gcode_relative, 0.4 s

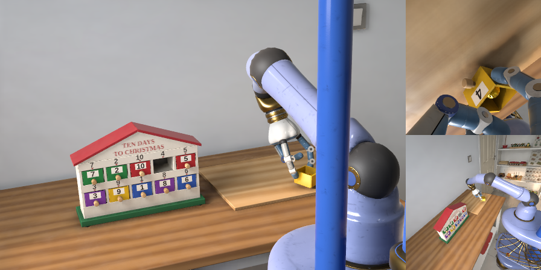R 542 -96 43, -39 -19 -90, -81 -39 43, 49, tips 0 29 102, 31 15 148, -31 16 148. Base. Camera -856 625 683, 90 -29 -32, -32 -95 -5

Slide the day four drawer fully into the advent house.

G91 G1 X-17.9 Y37.9 Z41.6 A-3.4 B3.2 C11.5 S34.3
